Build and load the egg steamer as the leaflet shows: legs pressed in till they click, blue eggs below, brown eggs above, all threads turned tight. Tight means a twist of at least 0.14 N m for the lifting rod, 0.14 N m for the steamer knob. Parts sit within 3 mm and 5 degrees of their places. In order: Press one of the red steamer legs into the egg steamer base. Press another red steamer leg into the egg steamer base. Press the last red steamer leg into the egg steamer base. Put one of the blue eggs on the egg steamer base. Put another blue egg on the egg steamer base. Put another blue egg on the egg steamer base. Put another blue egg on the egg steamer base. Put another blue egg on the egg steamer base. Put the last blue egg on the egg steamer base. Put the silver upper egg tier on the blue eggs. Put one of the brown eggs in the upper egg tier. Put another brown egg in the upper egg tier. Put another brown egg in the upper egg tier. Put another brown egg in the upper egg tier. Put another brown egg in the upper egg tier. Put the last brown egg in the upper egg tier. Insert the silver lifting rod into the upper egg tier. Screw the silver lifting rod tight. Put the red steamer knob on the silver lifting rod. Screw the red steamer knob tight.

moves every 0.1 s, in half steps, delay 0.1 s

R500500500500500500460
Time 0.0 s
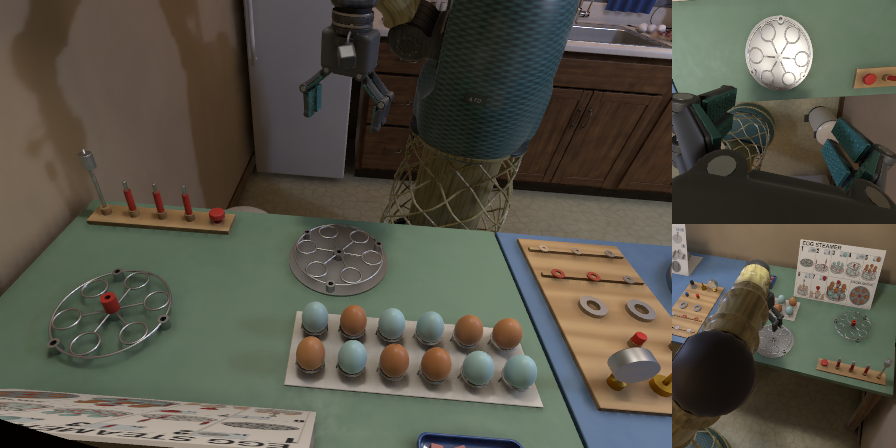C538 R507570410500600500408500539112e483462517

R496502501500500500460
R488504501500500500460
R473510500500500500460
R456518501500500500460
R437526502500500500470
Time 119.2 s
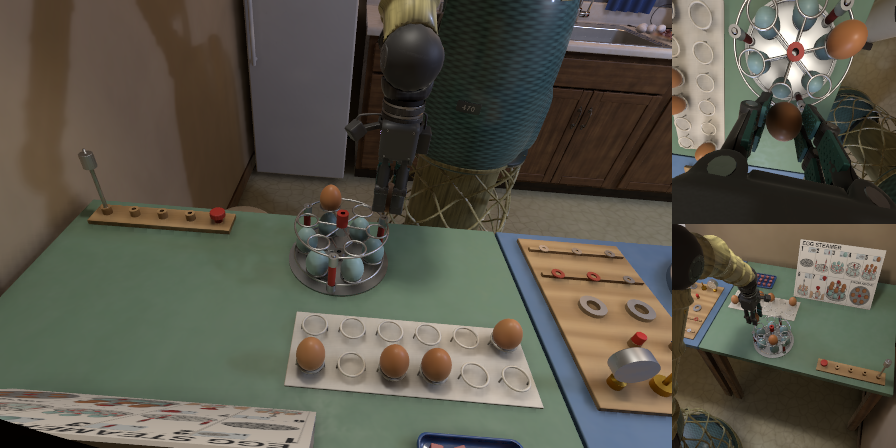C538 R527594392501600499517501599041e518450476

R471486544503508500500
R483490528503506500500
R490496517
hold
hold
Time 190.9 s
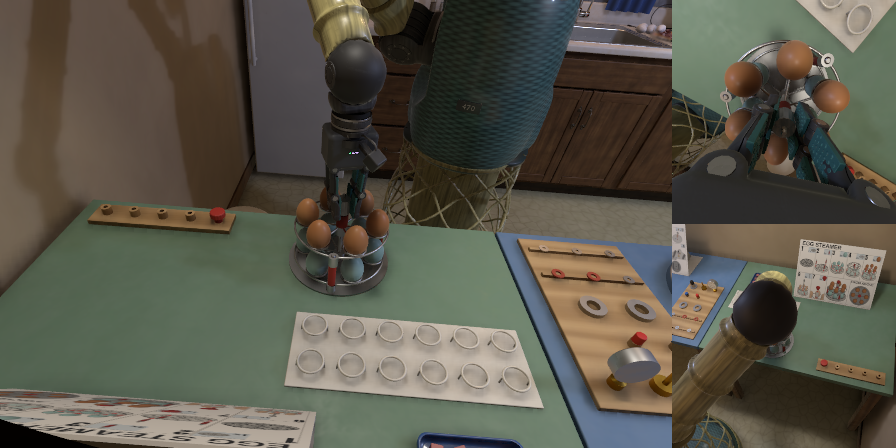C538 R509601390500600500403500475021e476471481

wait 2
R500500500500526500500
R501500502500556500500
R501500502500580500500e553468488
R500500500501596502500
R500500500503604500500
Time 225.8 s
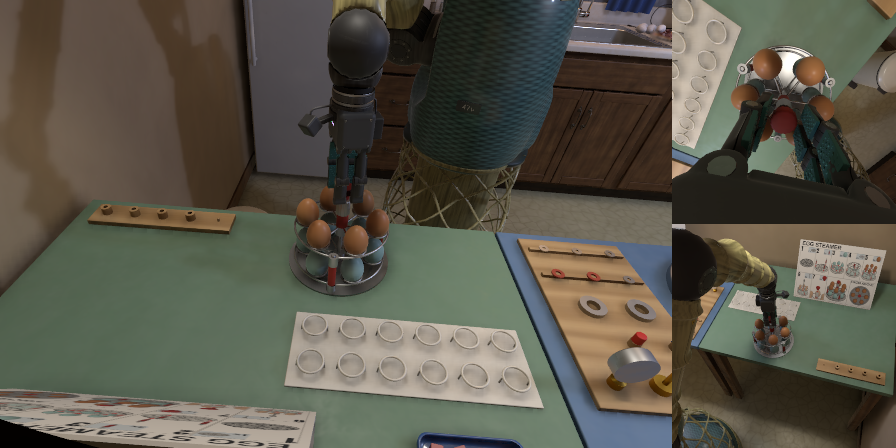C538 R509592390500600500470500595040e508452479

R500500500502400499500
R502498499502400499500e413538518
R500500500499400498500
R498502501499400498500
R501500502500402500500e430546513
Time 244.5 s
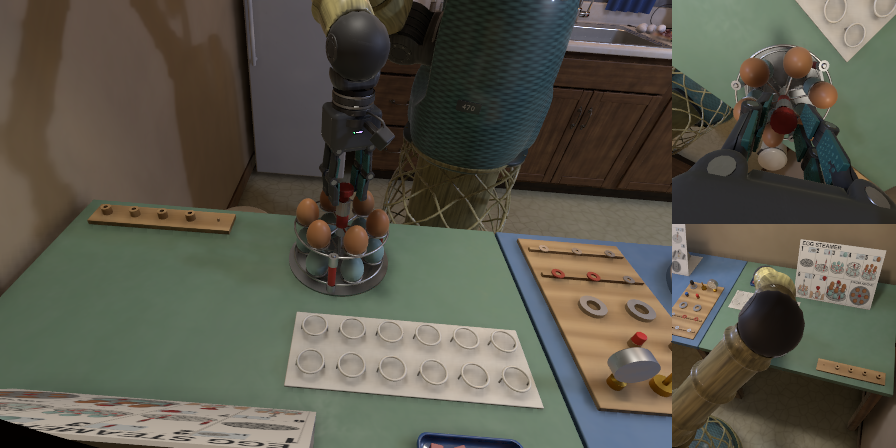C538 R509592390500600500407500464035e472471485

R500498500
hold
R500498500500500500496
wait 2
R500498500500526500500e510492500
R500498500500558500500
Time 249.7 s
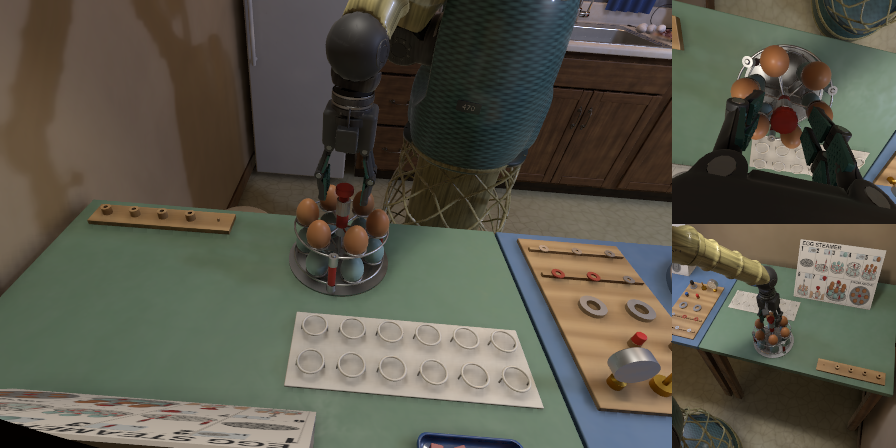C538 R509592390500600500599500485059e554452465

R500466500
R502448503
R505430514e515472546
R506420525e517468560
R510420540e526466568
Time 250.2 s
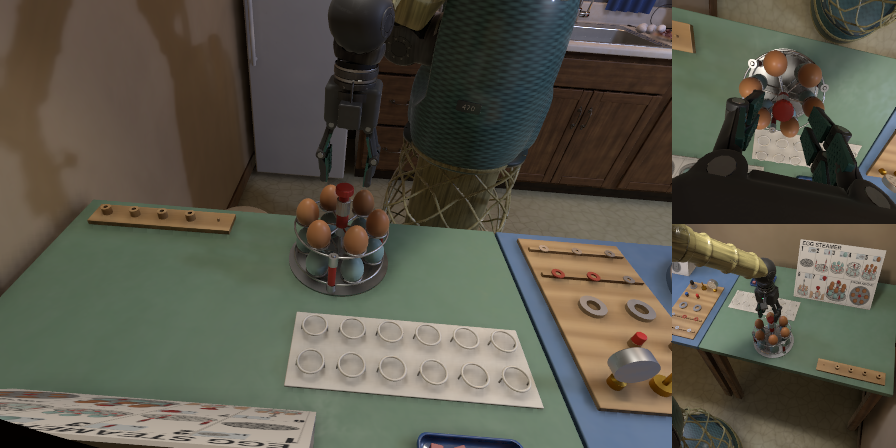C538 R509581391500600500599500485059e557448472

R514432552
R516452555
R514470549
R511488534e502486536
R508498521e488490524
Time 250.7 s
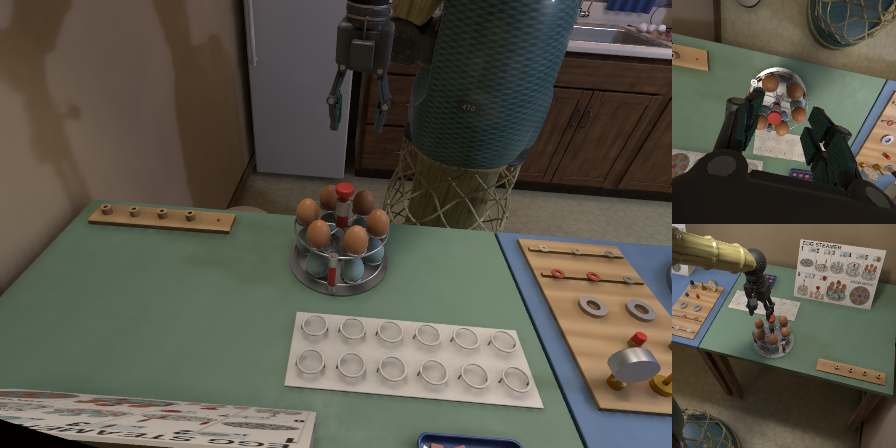C538 R512565404500600500599500485059e565440490

Re488494511
hold
hold
R501500502
hold
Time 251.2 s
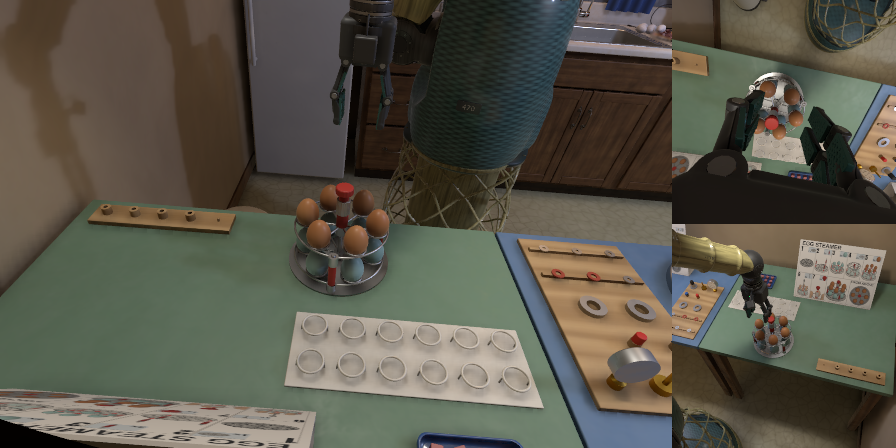C538 R513565407500600500599500485059e563438493

hold
hold
hold
hold
R500500500
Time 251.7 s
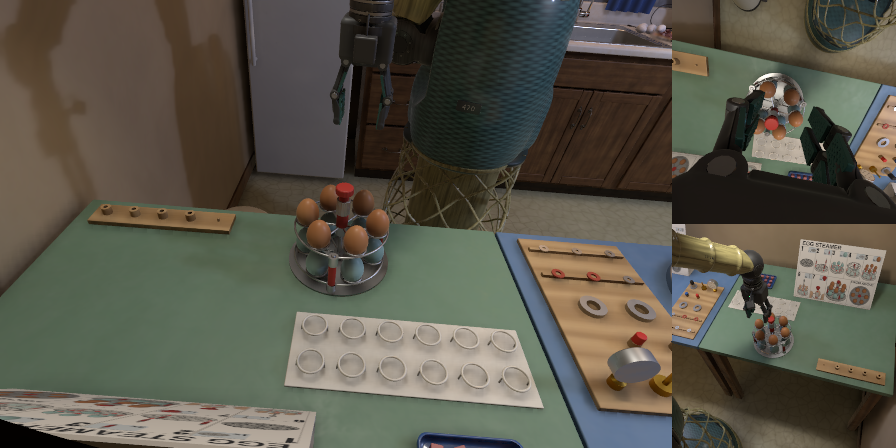C538 R513565407500600500599500485059e563438493

hold
hold
hold
hold
hold
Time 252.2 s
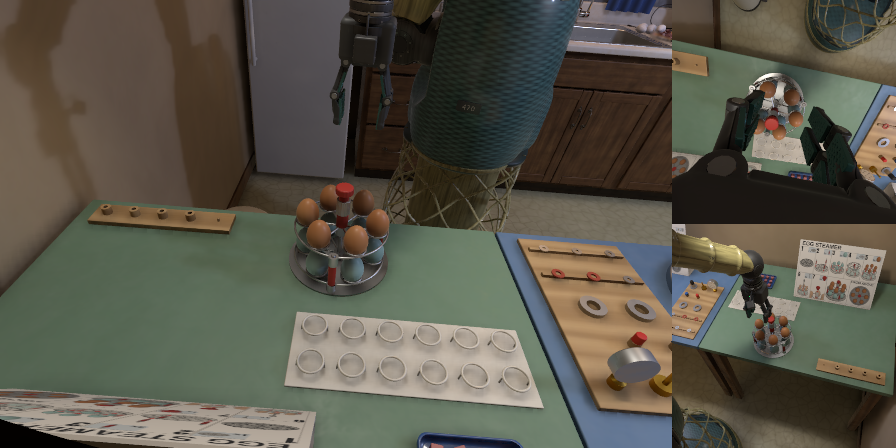C538 R513565407500600500599500485059e563438493

done
